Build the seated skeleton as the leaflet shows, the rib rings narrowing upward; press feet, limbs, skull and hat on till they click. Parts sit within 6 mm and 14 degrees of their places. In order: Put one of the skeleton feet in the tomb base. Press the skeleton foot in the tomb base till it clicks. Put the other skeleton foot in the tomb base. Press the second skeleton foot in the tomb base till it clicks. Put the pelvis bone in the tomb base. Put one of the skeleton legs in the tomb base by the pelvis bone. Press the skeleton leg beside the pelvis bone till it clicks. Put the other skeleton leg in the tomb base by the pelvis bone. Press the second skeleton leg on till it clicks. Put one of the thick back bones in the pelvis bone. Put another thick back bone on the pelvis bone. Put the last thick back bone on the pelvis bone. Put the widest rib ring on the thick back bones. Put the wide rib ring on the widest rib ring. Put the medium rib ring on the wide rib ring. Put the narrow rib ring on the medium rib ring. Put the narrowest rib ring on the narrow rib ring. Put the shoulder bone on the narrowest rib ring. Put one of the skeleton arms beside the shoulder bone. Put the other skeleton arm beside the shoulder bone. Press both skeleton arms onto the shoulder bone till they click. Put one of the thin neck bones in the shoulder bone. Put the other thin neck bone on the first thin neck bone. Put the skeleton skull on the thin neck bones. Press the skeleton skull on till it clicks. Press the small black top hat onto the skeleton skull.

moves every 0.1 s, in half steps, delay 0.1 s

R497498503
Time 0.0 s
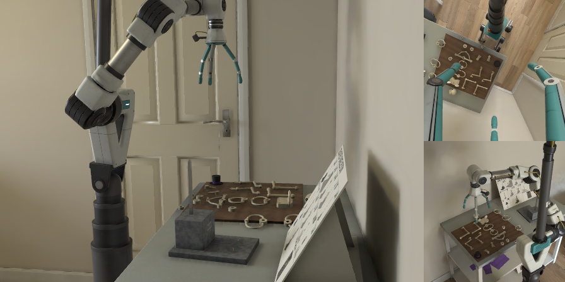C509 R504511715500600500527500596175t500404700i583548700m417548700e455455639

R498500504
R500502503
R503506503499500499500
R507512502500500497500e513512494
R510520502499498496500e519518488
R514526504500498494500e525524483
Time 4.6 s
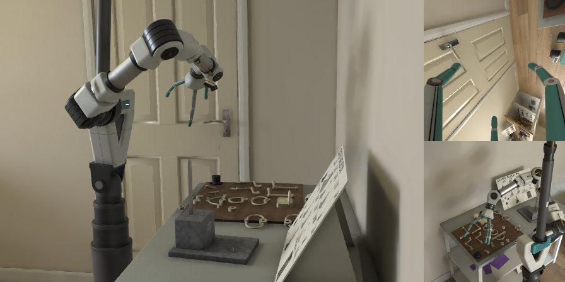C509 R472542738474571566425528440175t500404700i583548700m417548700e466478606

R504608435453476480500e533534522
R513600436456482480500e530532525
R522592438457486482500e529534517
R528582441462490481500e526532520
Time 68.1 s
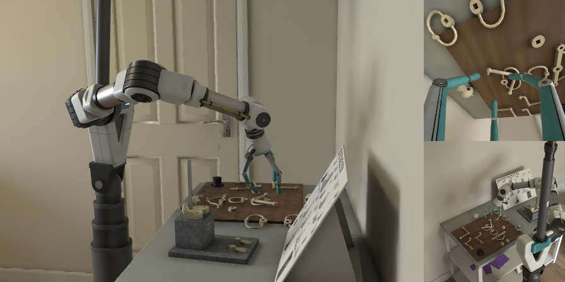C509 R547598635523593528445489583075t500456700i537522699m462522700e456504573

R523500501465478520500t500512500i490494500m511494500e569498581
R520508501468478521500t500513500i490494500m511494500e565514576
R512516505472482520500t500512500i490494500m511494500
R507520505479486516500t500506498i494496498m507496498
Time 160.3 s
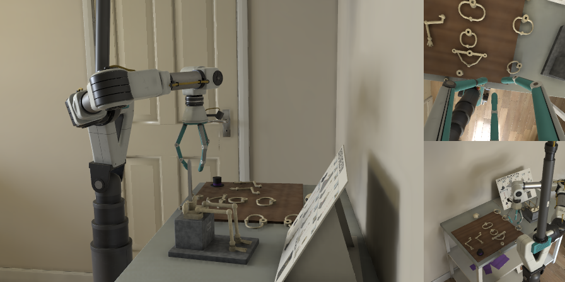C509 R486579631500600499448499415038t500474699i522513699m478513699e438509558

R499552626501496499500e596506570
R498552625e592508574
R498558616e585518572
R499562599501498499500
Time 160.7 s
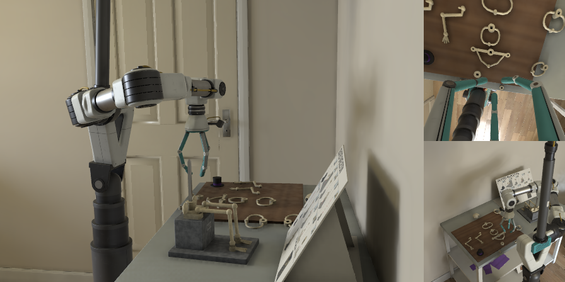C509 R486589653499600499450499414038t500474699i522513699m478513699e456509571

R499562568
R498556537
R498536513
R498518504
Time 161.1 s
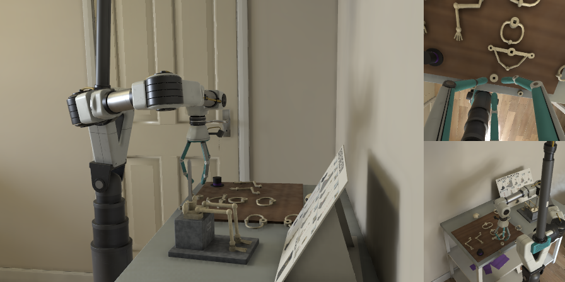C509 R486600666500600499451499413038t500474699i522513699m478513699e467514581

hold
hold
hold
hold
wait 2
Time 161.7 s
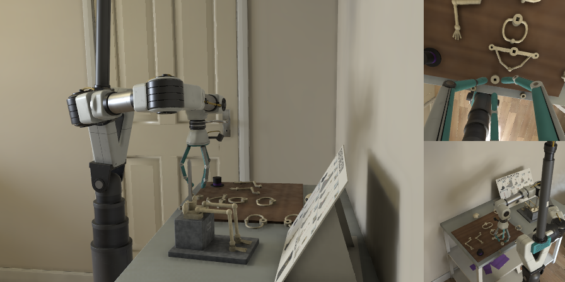C509 R486602667500600500451500413038t500474699i522513699m478513699e467515582

hold
R499498501
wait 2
R499514501
R499530501
R499544501
R499546501
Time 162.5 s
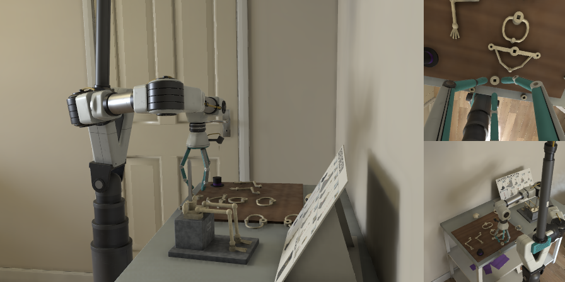C509 R486605666500600500451500413038t500474699i522513699m478513699e467516581

R499542501
R499534501
R499522501
hold
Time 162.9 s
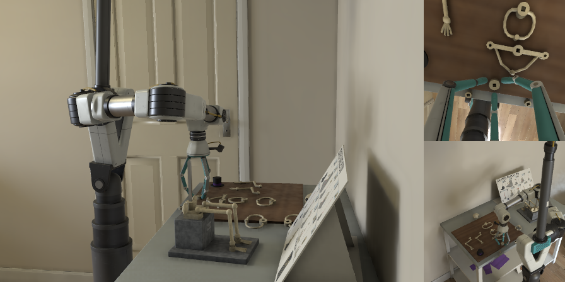C509 R486613666500600500451500413038t500474699i522513699m478513699e468521582

hold
hold
Rt500505500i496498500m503498500
hold
Rm503498500
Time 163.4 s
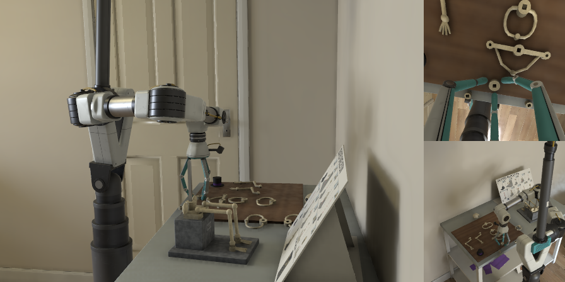C509 R486613666500600500451500413037t500475699i522512699m478513699e468522582

Rt500505500i496498500m503498500
Rm503498500
Rt500505500i497498500m503498500
Rt500505500i497498500m503498500
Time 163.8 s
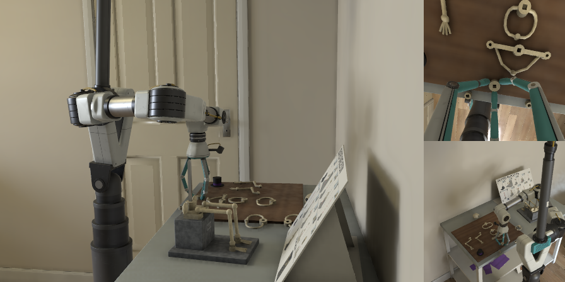C509 R486613666500600500451500413026t500482699i517510699m482510699e468522582

Rt500501500i500499500m501500500
Rt500504498i494496498m506496498
Rt500508497i489493496m511493496
Rt500509497i488493496m512493496
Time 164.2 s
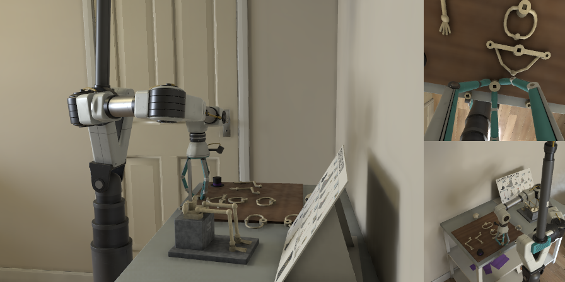C509 R486613666500600500451500413023t500483699i516509699m484510699e468522582

Ri488494496
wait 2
R499474501
R499446496
R500418473500504500500e467456468
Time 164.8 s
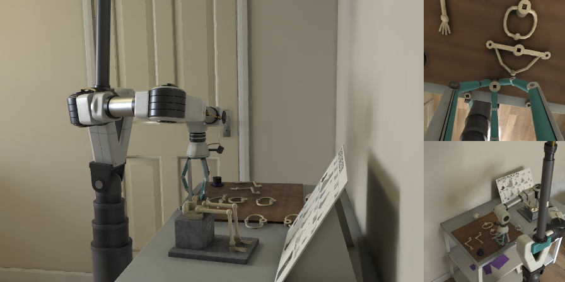C509 R486613666500600500451500413022t500484699i515509699m484509699e468521582

R498410446500506500500e445450450
R498414416500508500500
R497424396500508500500
R497432385499510501500
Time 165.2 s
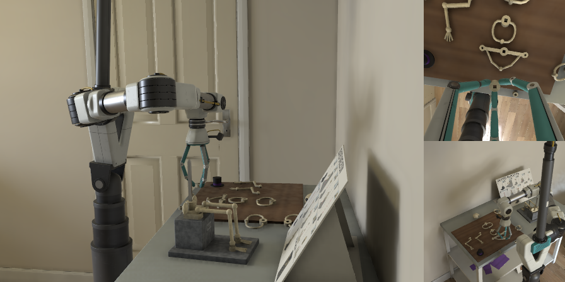C509 R486597656500600500448500415022t500484699i515509699m484509699e456512570

R497434382499510501500
R497434382499510501500
R497434382500510500500
R499434384500510500500e394492449
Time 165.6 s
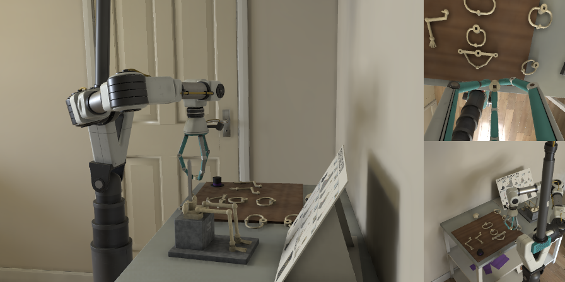C509 R486587637500600500443500418022t500484699i515509699m484509699e442511560

R499436384499510501500
R499436384497510500500
R497434385497510500500
R496434384497510500500
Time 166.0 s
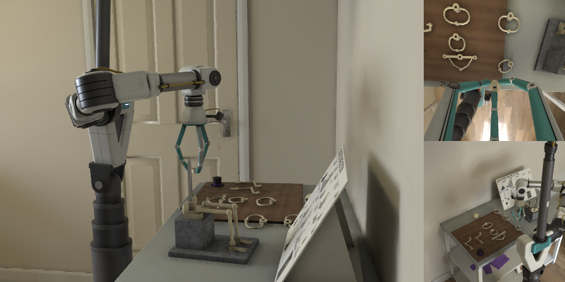C509 R486576617500600501438500421022t500484699i515509699m484509699e425510552

R497434382499510501500
R497434382499510501500e436500485
R499434384500510500500e441498488
R497434385499510499500
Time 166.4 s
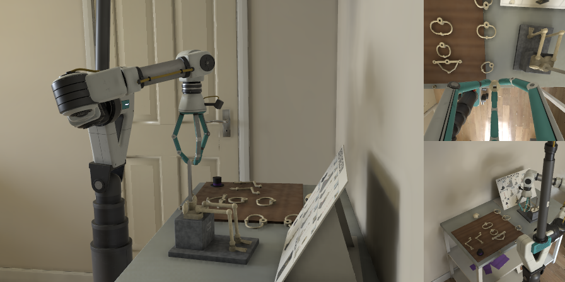C509 R485564593500600501433500426022t500484699i515509699m484509699e410510548

R496436384497510500500
R497436382497510500500
R499436384497510500500
R499444387497508500500
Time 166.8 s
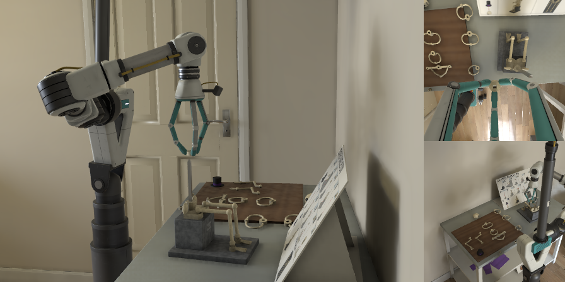C509 R485554575500600501429501429022t500484699i515509699m484509699e406510547

R498458395497508500500
R496490426
R497518460
R497524487
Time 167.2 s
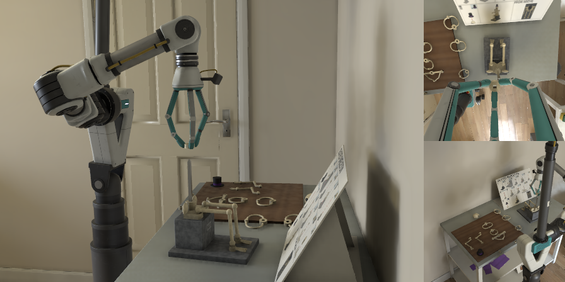C509 R485548555500600500426500433022t500484699i515509699m484509699e403510547

R500516500i487495496
hold
R500500503500502500500
hold
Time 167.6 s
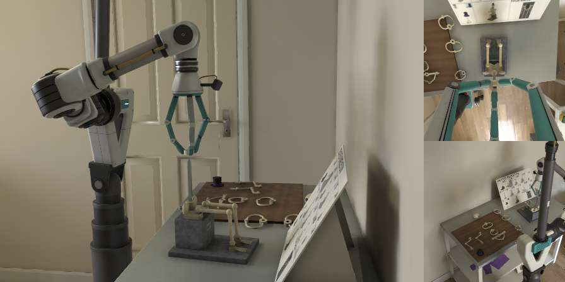C509 R485551554500600500426500433022t500484699i515509699m484509699e403511547

hold
R498496504t500507498i488494496m512494496
hold
hold
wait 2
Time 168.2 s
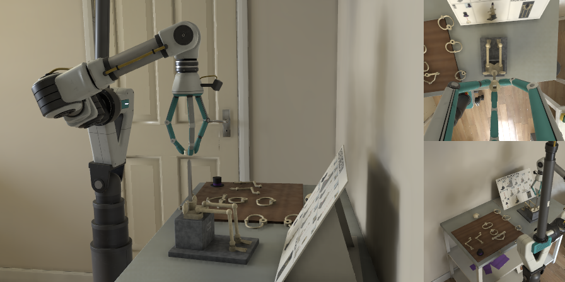C509 R485551554500600500425500433022t500484699i515509699m484509699e403511547

R498496504
hold
Rm513495496
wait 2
R498504504500498500500e492498499
R497510505500496500500
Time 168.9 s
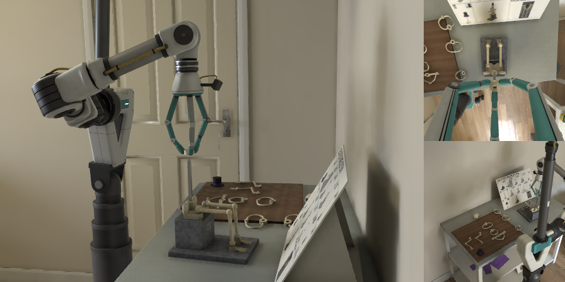C509 R485551554500600500425500433022t500484699i515509699m484510699e403511547

R497514505
R497514503
R500516503500498500500
R500518503
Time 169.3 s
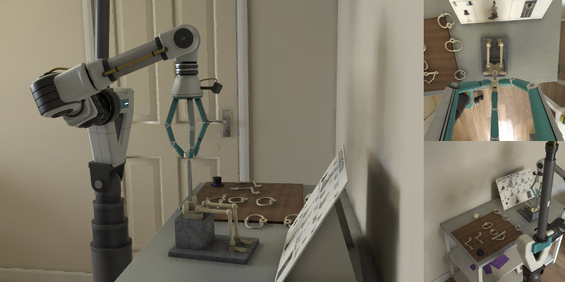C509 R485553554500600500427500432022t500484699i515509699m484510699e402511547

R498524504
R497530503
R497546503
R498564504
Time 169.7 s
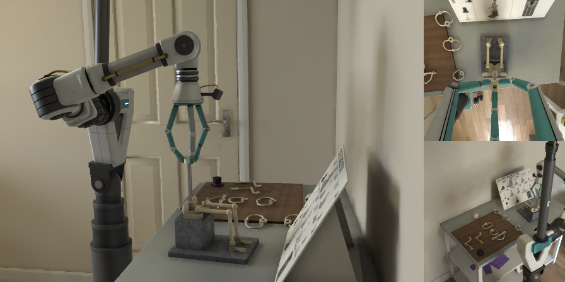C509 R485557554500600500427500432022t500484699i515509699m484510699e401513547

R498580504
R500588503
R498584504
R497572503
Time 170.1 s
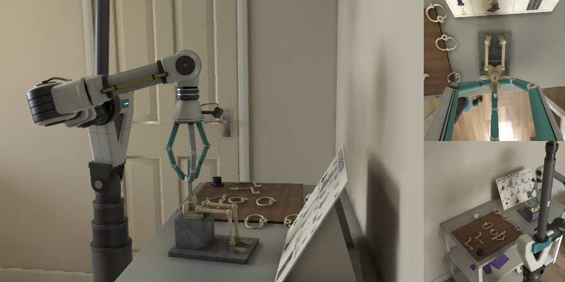C509 R485570554500600500427500432022t500484699i515509699m484510699e399517546

R497554503
R498536504
R500520503
hold
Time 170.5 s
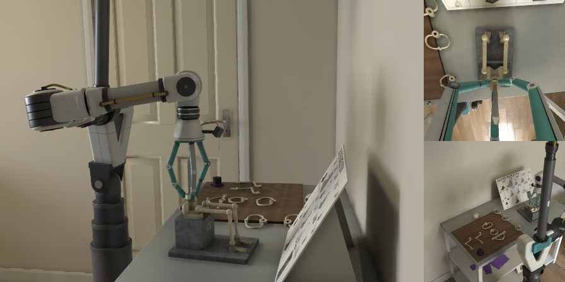C509 R485582554500600500427500432022t500484699i515509699m484510699e397520545

hold
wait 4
Rt500503499i494497498m506497498
Rt500499500i500500501m500500501
Ri501500500m499501500
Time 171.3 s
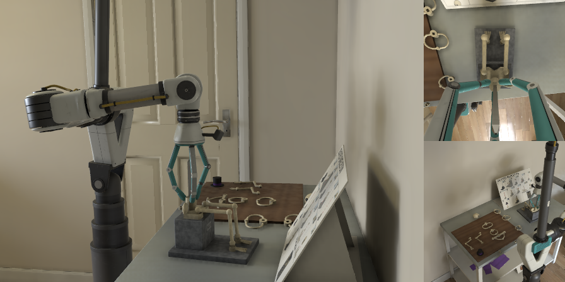C509 R485583554500600500427500432022t500484699i516509699m484510699e397521545

Rt500498500i501501500m499501500
Rt500498500i501501499m498501499
Rt500497500i502501500m498501500
Rt500495500i504502500m496502500
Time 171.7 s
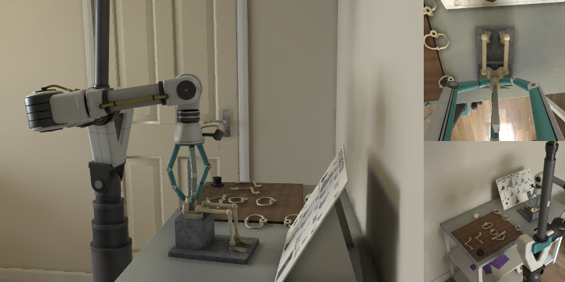C509 R485583554500600500427500432027t500481699i517511699m482511699e397521545

Rt500495500m498501500
Rm498500500
hold
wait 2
R497472503t500501500i497498499m503498499
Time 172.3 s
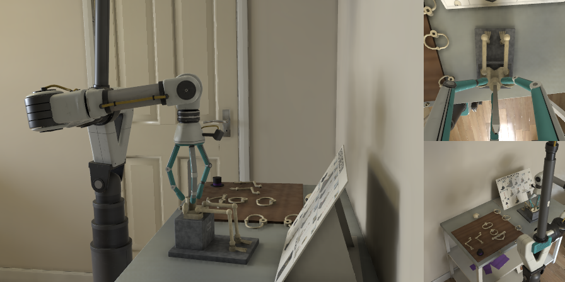C509 R485583554500600500427500432035t500476699i521512699m479512699e397521545

R497444503t500506499i491495498m509495498
R498408504t500501500i497498500m503499500e507476505
R498386504t500498501i503501501m497502501e512464505
R500372503
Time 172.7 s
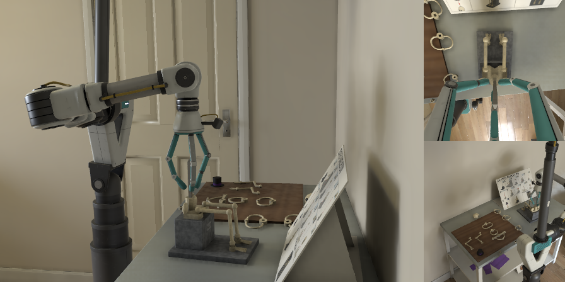C509 R485573554500600500427500432026t500479699i516509699m484509698e398519545

R501370507
R517394528
R535428555
R553476578
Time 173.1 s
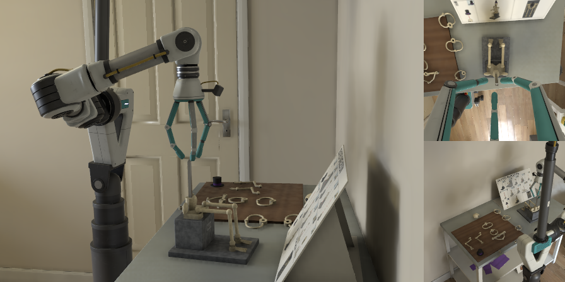C509 R487553557500600500427500432034t500476700i520511699m480512699e402512547

R564516593
R567542601
R570550604e570494519
R570550604
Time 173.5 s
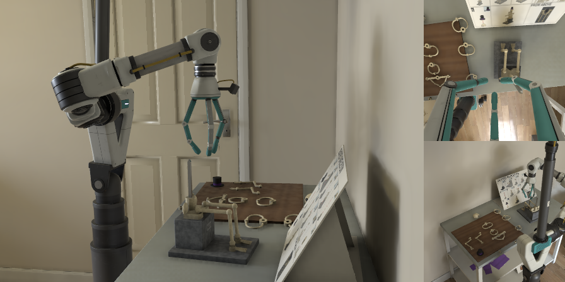C509 R498555572500600500427499432034t500476700i520511699m480512699e414508550

R570550604
R569550602
R569552602
R570552601
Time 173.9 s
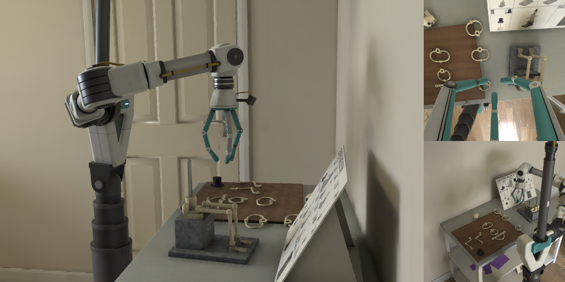C509 R510564589499600500427499432034t500476700i520511699m480512699e428507554

R569550602
R570550601e582508548
R569550602
R569550602
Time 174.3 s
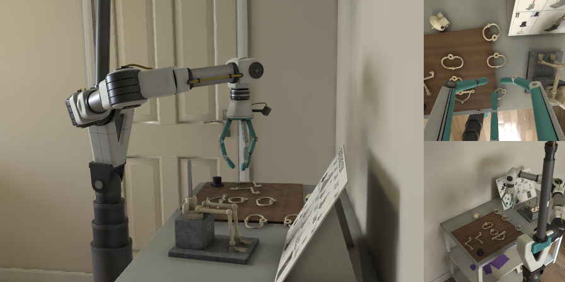C509 R523574607499600500427499432034t500476700i520511699m480512699e444509562

R570550604
R570550604
R570550604
R569550602
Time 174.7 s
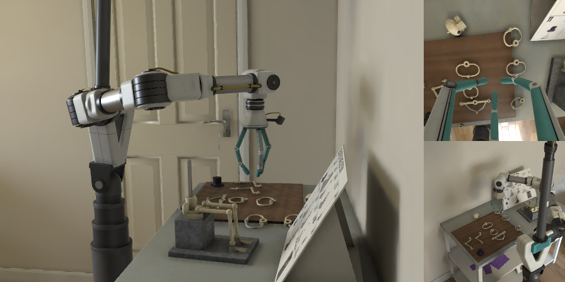C509 R535583624499600500427499432034t500476700i520511699m480512699e459511574

R569550599500498497500
R562556592
R555562580
R535562555
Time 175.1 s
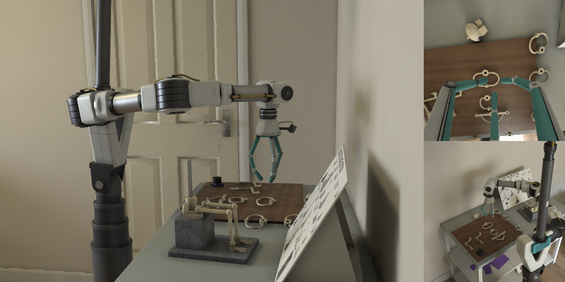C509 R548594642499600500428500431034t500476700i520511699m480512699e475518592

R518554529
R505534509
R500516503
R499504501
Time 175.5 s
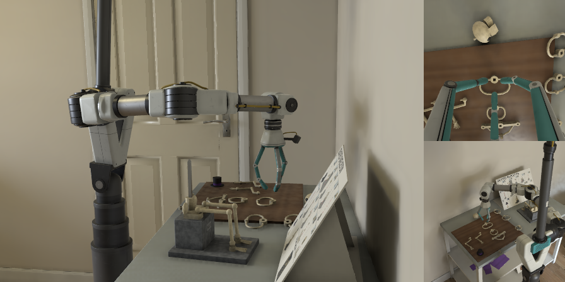C509 R551601646500600500428500431034t500476700i520511699m480512699e477521595

hold
hold
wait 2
R496514504500498500500
R496530504500494500500
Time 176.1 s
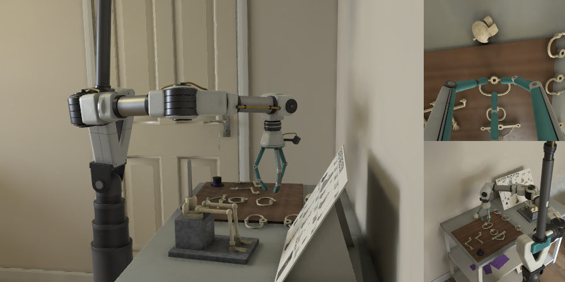C509 R551602646500600500428500431034t500476700i520511699m480512699e477522595

R496544504499492501500e501518504
R496546504
R497540505500496500500
R496534504
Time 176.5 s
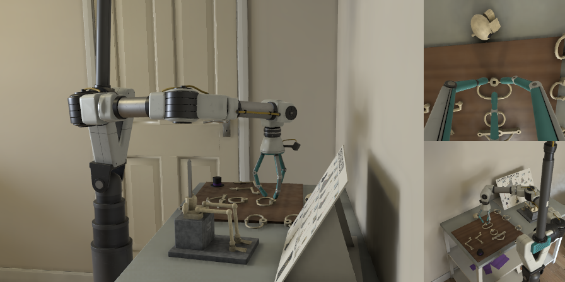C509 R550608646500600500430500428034t500476700i520511699m480512699e477524596

R499520501
hold
R499500501
hold
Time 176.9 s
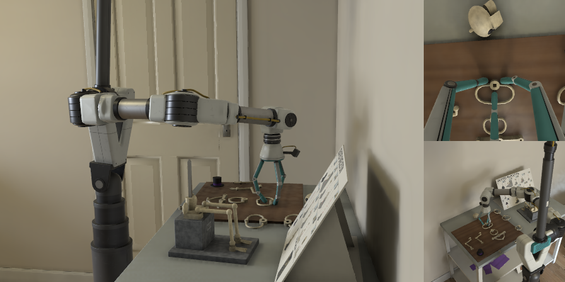C509 R550613646500600500431500428034t500476700i520511699m480512699e478527596

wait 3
R499498501
hold
hold
Rt500505500i496498500m504498500
hold
Rt500506500i496498500m504498500
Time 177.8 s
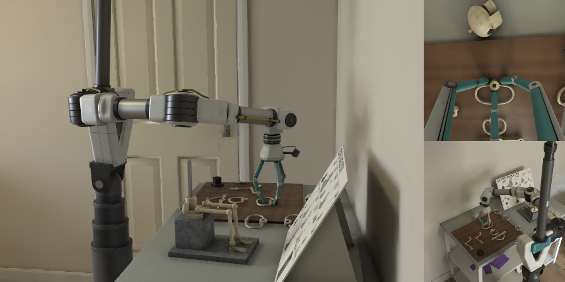C509 R550613646500600500431500428030t500478700i519510699m481511699e477527595

Rt500506500i496498500m504498500
Rt500505500i496498500m504498500
Rt500506500i496498500m504497500
Rt500503499i497498499m503498499
Rt500507497i491495497m508495497
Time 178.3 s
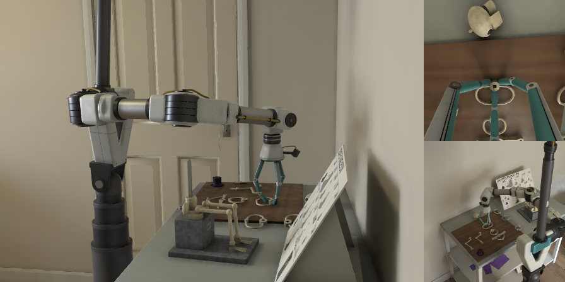C509 R550613646500600500431500428021t500484700i515509700m485509700e477527595

Rt500510496i487492495m512492495
hold
hold
hold
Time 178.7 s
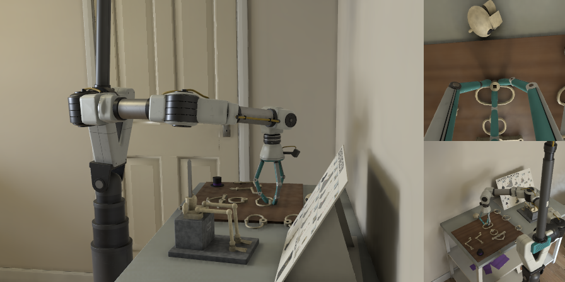C509 R550613646500600500431500428019t500486699i514509699m486509699e477527595

R499474501500504500500
R496448498500512500500
R484422482499532499500
R468412464500552500500
R451416439500568500500
